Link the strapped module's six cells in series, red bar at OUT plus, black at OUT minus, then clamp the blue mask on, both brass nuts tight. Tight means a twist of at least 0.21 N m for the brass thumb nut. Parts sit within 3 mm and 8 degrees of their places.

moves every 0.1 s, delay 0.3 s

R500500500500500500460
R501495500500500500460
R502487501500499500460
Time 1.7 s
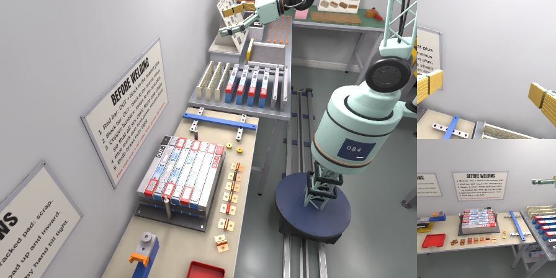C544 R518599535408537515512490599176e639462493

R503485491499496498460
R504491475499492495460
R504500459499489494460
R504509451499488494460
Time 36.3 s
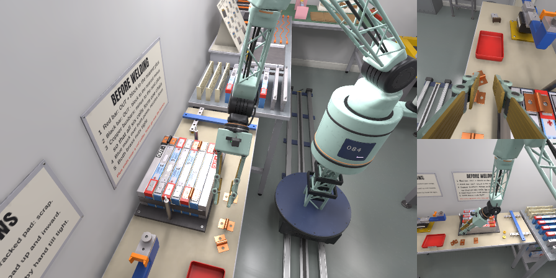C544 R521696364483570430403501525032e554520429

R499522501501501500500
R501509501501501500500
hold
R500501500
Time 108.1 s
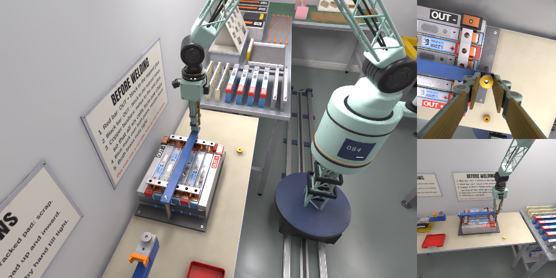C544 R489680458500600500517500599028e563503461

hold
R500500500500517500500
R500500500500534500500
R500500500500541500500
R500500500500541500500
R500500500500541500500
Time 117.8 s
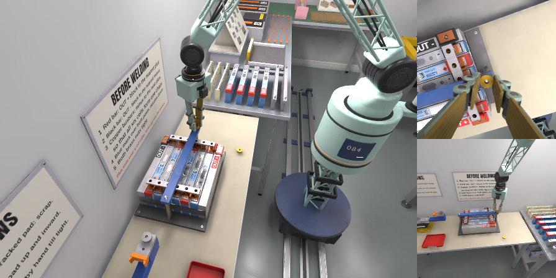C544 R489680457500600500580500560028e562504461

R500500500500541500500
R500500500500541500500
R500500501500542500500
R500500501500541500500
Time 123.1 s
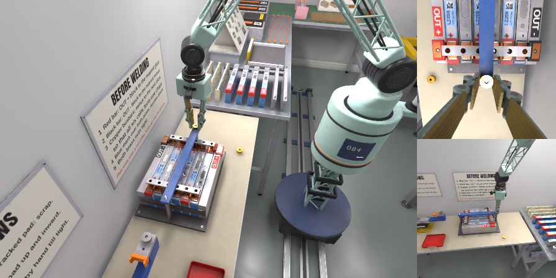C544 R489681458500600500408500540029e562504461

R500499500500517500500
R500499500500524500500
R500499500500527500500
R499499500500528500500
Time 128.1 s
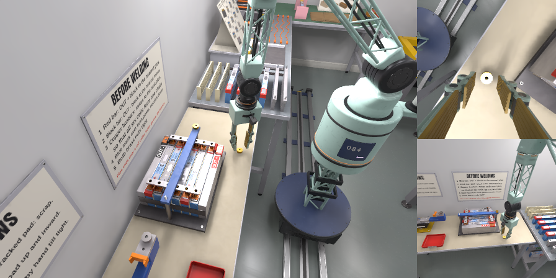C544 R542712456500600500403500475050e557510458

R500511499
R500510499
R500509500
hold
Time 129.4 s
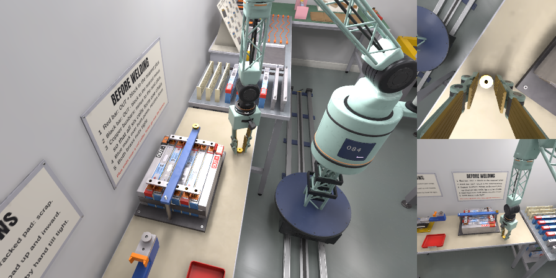C544 R542718456500600500403500476027e552516457

hold
R500492500500499500500
R500481500500496500500
R498467497500485500500
R495460494500473500500
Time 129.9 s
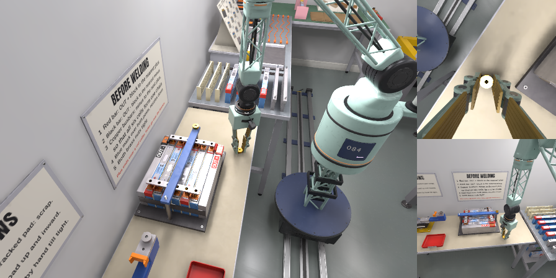C544 R542717456500600500403500475027e552515457

R490458488500466500500
R485460482500462500500
R480465476501460500500
R476469473501459500500
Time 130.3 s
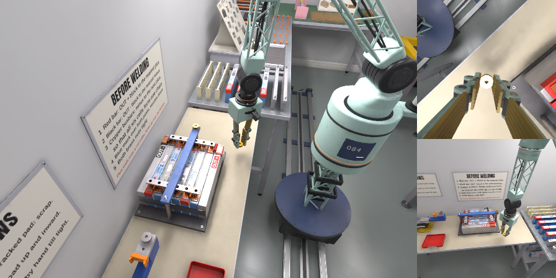C544 R540702454499600500417499444027e565502456

R473474469500459500500
R471477466499459500500
R469480462499458501500
R467483461499459501500
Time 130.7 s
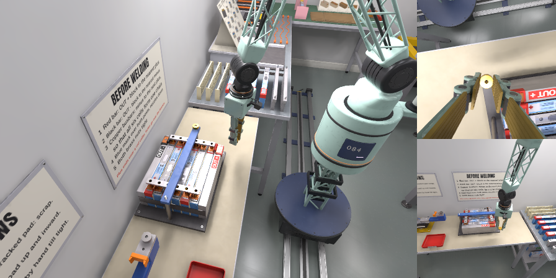C544 R531688443499600501463501407027e574494449

R466486459499460501500
R465488458499460500500
R465490457499461500500
R464492457499462501500
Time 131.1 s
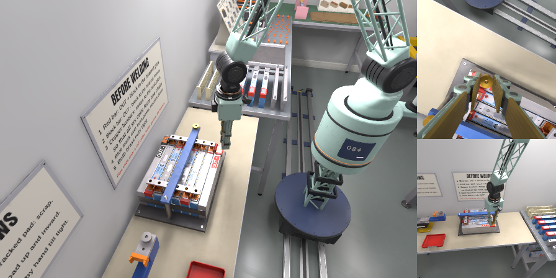C544 R517680426499600501523501403027e576494441

R464494458499463502500
R464494458498463502500
R464494457498463501500
R464494457499463501500
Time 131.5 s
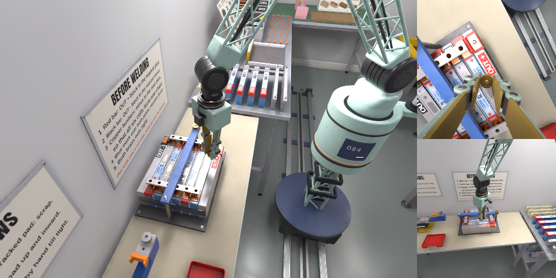C544 R503676408500600501572501431027e572500431

R464494457499463502500
R464495458499464502500
R464495458498463502500
R464497457498463502500
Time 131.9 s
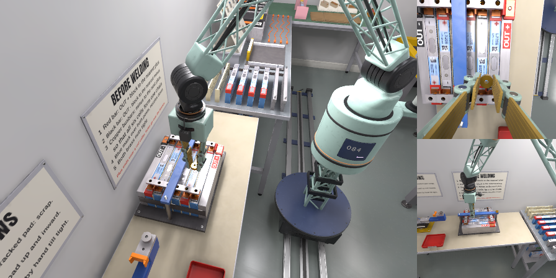C544 R488674390501600501598500479027e567508422

R467498461498465502500
R471500466499469502500
R479504476499477501500
R488505486499485501500
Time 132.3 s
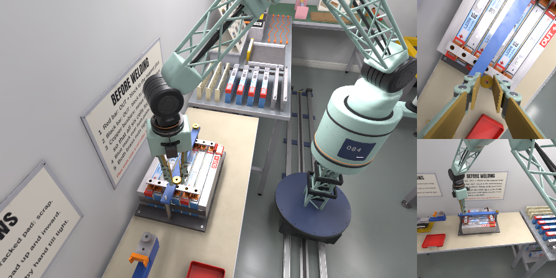C544 R472671370501600501593499538027e560520412

R494504495498493501500
hold
hold
hold
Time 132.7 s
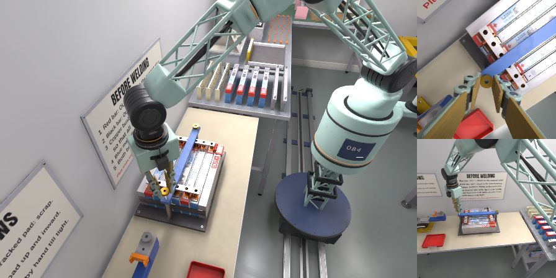C544 R467673365500600501584499555027e557527408

R501505500
R501509500
R500510500
R500507500
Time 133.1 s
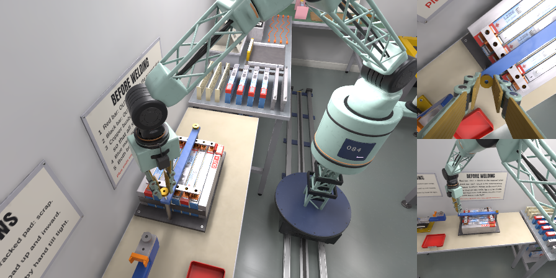C544 R467673365500600500584500554027e557526409

R500505500
R500506500
R500506500
R500506500
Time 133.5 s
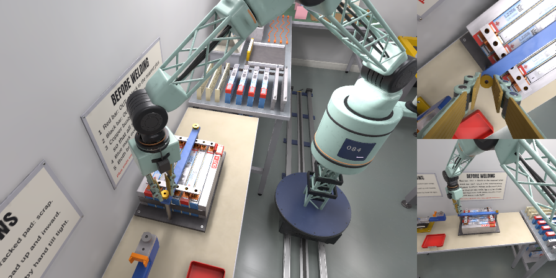C544 R467677365500600500584500554027e556528408

hold
hold
R500501500500517500500
R500501500500534500500
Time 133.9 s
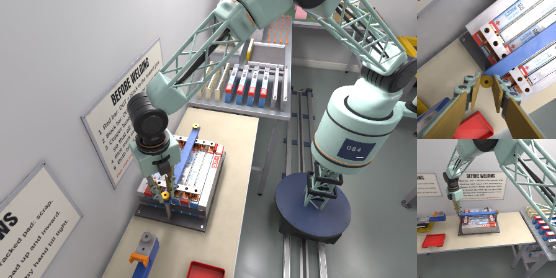C544 R467679365500600500584500554027e555529408

R500501500500541500500
R500501500500541500500
R500501500500542500500
R500501500500542500500
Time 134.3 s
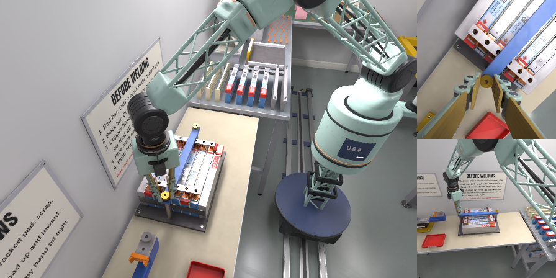C544 R467679365500600500598500518027e555529408

R500501500500541500500
R500501500500541500500
R500501500500541500500
R500501500500541500500
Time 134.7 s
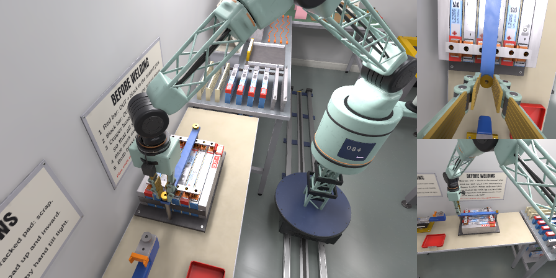C544 R467679365500600500591500458027e555529408

R500501500500542500500
R500501500500542500500
R500501500500541500500
R500501500500541500500
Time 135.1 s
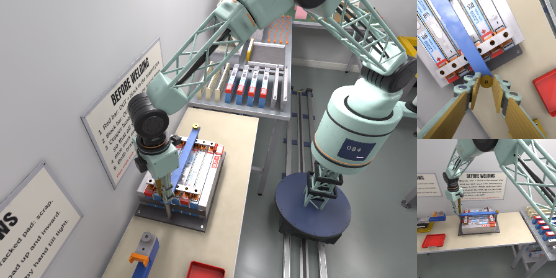C544 R467679365500600500549500413027e555529408

R500501500500541500500
R500501500500542500500
R500502500500542500500
R500502500500541500500
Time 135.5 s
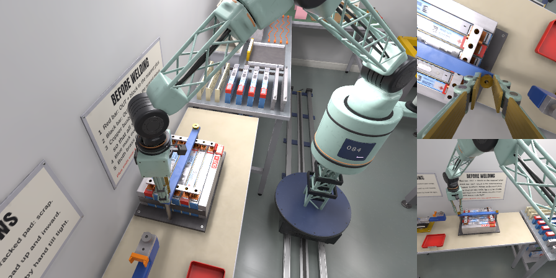C544 R467679365500600500490500400027e555529408

R500502500500541500500
R500502500500542500500
R500502500500542500500
R500502500500541500500
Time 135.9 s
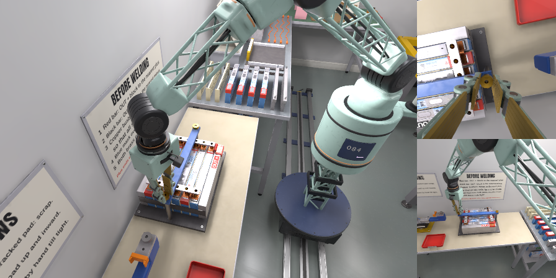C544 R467679365500600500434500425027e555529408

R500502500499541500500
R500502500500541500500
R500502500500541500500
R500502500500542500500
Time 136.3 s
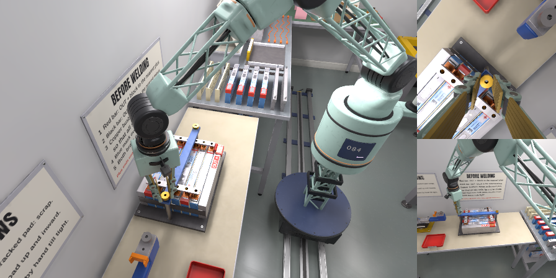C544 R467679365500600500403500477027e555529408

R500502500499542500500
R500502500500541500500
R500502500500541500500
R500502500500535500514
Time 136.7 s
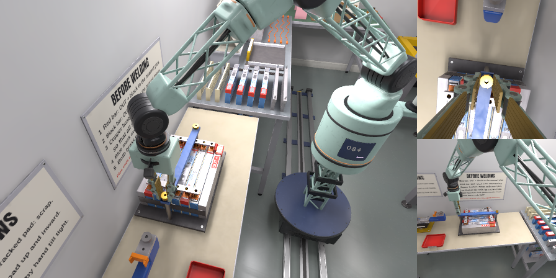C544 R467679365500600500411500545027e555529408

R500502500500520500512
hold
hold
hold
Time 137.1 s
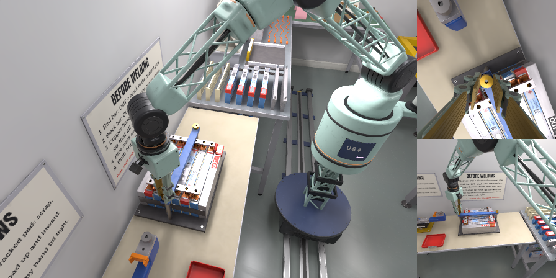C544 R467679365500600500435500576030e555529408

hold
hold
hold
R500500500500483500500
R500500500500466500500
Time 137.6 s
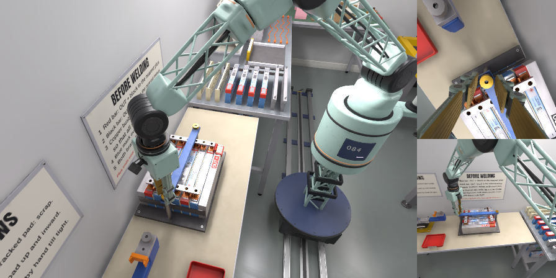C544 R467680365500600500435500576039e555529408

R500500500500458500500
R500500500500458500500
R500500500500458500500
R500500500500459500500
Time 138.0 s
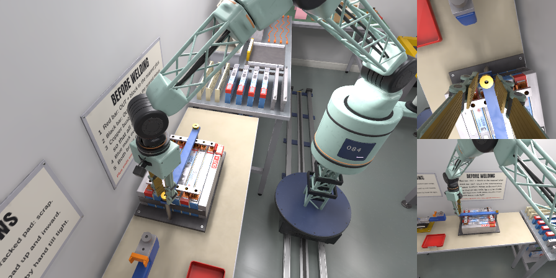C544 R467680365500600500411500545039e555529408

R500500500500459500500
R500500500500459500500
R500500500500459500500
R500500500500459500500
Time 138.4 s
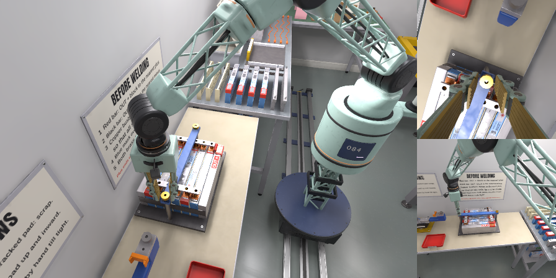C544 R467680365500600500401500485039e555529408

R500500500500459499500
R500500500500459499500
R500500500500459500500
R500500500500459500500
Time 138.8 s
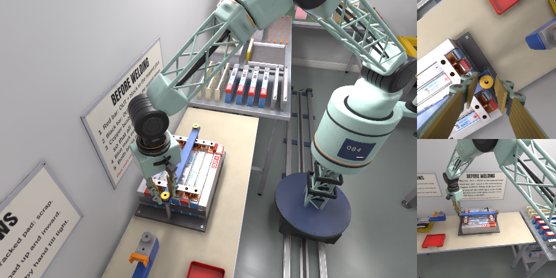C544 R467680365500600500428500431039e555529408

R500500500500459500500
R500500500500459500500
R501500500500459500500
R500500500500458500500
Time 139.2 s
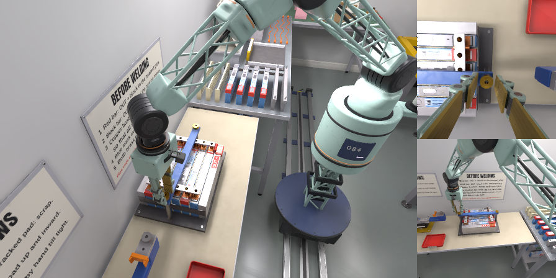C544 R467680365500600500488500401039e555529408

R499501500500459500500
R500500500500459500500
R500499500500459500500
R500500500500459500500
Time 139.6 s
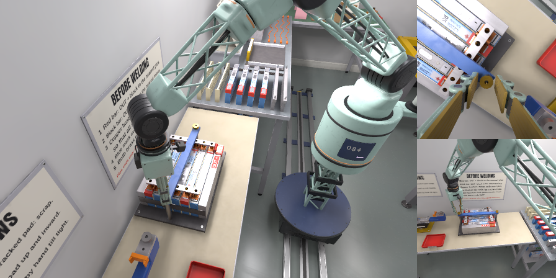C544 R467680365500600500541500409039e555529408

R500500500500459500500
R500500500500459500500
R500500500500459500500
R500500500500459500500
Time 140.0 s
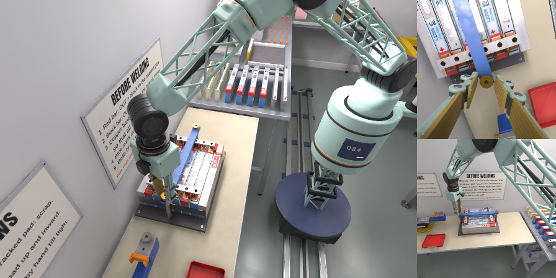C544 R467680365500600500590500456039e555529408

R500500500500459500500
R500500500500458500500
R500500500500459500500
R500500500500459500500
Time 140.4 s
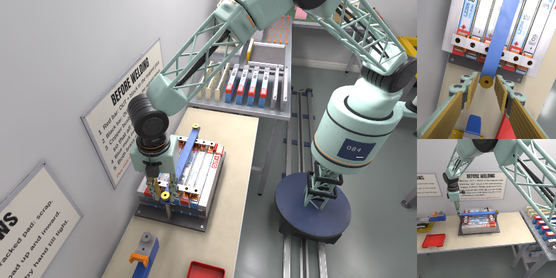C544 R467679365500600500599500516039e555529408

R500500500500459500500
R500500500500459500500
R500500500500459500500
R500500500500459500500
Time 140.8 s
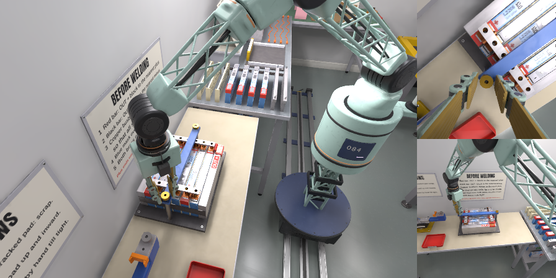C544 R467680365500600500577500564039e555529408

R500500500500459500500
R500500500500459500500
R500500500500459500500
R500500500500464500500
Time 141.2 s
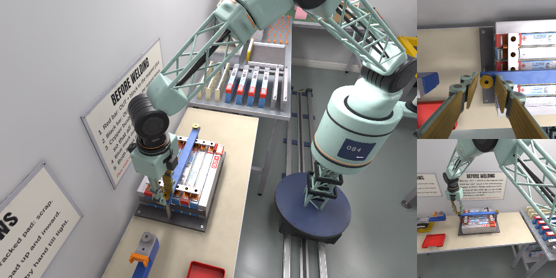C544 R467680365500600500526500597039e555529408

R500500500500479500500
hold
hold
R500500500500501500461
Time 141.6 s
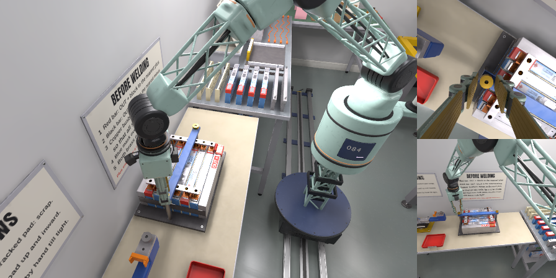C544 R467680365500600500477500597039e555529408

hold
hold
hold
hold
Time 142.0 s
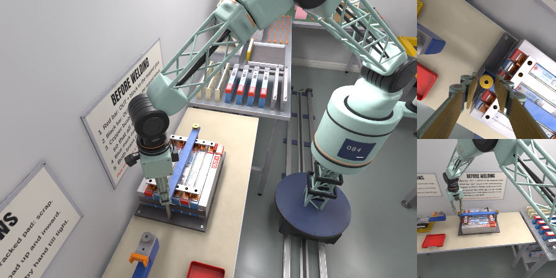C544 R467679365500600500477500597031e555529408

hold
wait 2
R500500500500517500500
R500500500500534500500
R500500500500541500500
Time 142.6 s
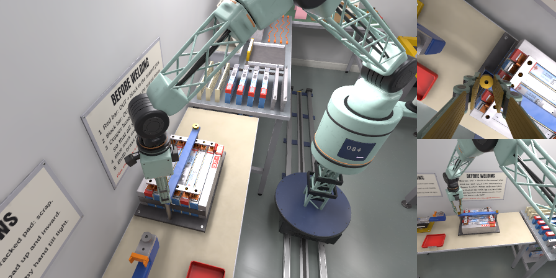C544 R467679365500600500477500597028e555529408

R500500500500541500500
R500500500500541500500
R500500500500541500500
R500500500500541500500
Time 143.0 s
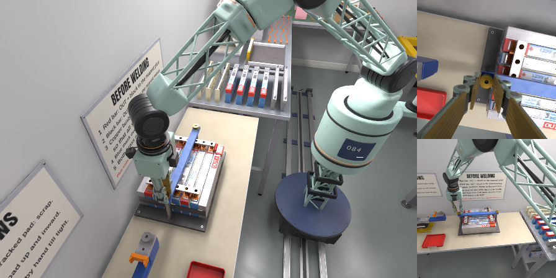C544 R467680365500600500531500595028e555529408

R500500500500541500500
R500500500500541500500
R500500500500541500500
R500500500499541500500
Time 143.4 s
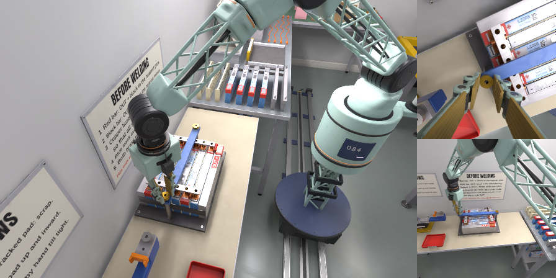C544 R467680365500600500585500553028e555529408

R500500500500541500500
R500500500500541500500
R500500500500541500500
R500500500500541500500
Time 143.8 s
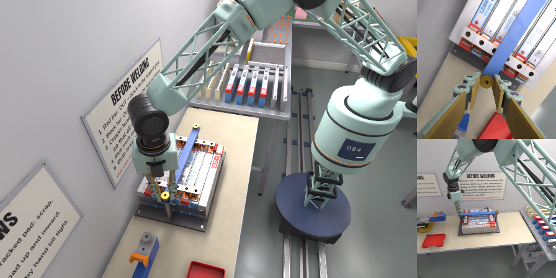C544 R467680365500600500600500503028e555529408

R500500500500541500500
R500500500500541500500
R500500500500541500500
R500500500500542500500
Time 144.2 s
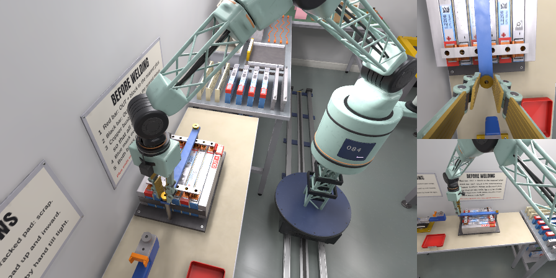C544 R467680365500600500583500445028e555529408

R500500500500542500500
R500500500500541501500
R500500500500541500500
R500500500500541500500
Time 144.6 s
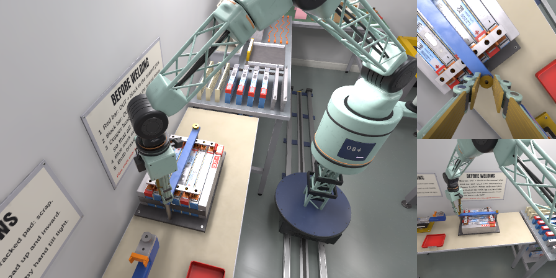C544 R467680365500600500536500407028e555529408

R500500500500541500500
R500500500500541500500
R500500500500541500500
R500500500500541500500
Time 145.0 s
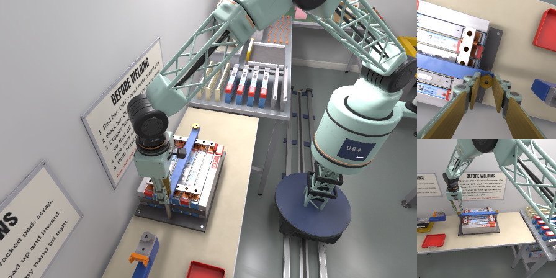C544 R467680365500600500476500403028e555529408

R500500500500541500500
R500500500500541500500
R500500500500541500500
R500500500500542500500
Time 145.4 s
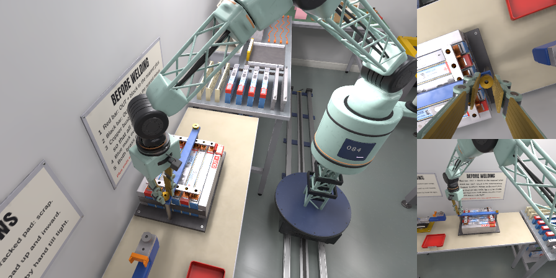C544 R467680365500600500424500435028e555529408

R500500500500541500500
R500500500500541500500
R500500500500541500500
R500500500500541500500
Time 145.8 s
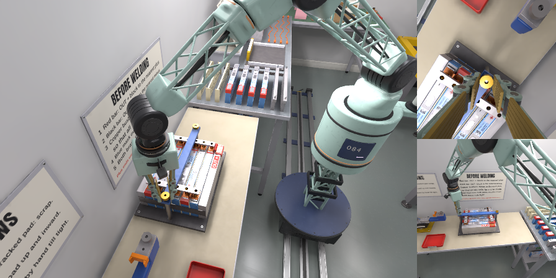C544 R467680365500600500400500498028e555530408

R500500500500541501500
R500500500500541500500
R500500500500537500514
R500500500500521500510
